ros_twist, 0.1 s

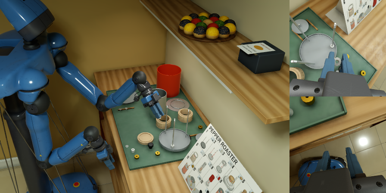R 399 -238 22, 38 0 -92, 7 -100 4, 38. L 654 -85 222, 48 -43 -77, -67 -74 0, 18. Base. Camera 528 -1327 1156, 3 84 -55, 100 -3 1

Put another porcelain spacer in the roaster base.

right_twist: {linear: {x: 0.000, y: 0.000, z: 0.000}, angular: {x: 0.00, y: 0.00, z: 0.00}}
right_gripper: {position: 0.038}
left_twist: {linear: {x: 0.098, y: 0.147, z: 0.116}, angular: {x: -0.01, y: 0.01, z: 0.06}}
left_gripper: {position: 0.012}
cmd_vel: {linear: {x: 0.000, y: 0.000}, angular: {z: 0.00}}
